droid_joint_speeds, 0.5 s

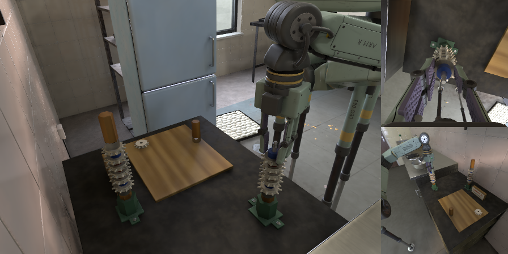R joints -68 110 71 95 68 106 143, 685 137 204, 0 0 -100, 7 -100 0, 32. Torso joints 584. Base. Camera 1101 343 525, -57 -64 -51, -73 69 -5

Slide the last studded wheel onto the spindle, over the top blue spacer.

[0.08, 0.15, -0.11, -0.15, -0.13, 0.14, -0.07, 0.42, 0.000, 0.000, 0.000, 0.000]
